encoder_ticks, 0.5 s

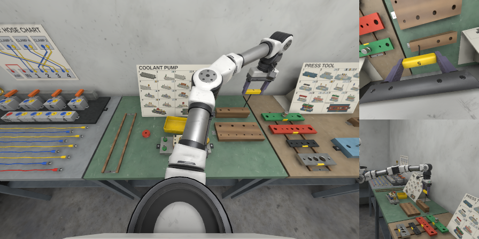R joints 8 105 89 53 78 99 117, 773 -382 187, -1 -1 -100, -1 100 -1, 79. Torso joints 623. Base. Head 0 49. Camera 248 0 562, 66 0 -75, 0 -100 0
2138,3237,3059,2655,2938,3179,3380,79,623,0,0,2048,2048,2602

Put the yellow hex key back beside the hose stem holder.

2144,3226,3066,2650,2946,3167,3384,69,623,0,0,2048,2048,2602
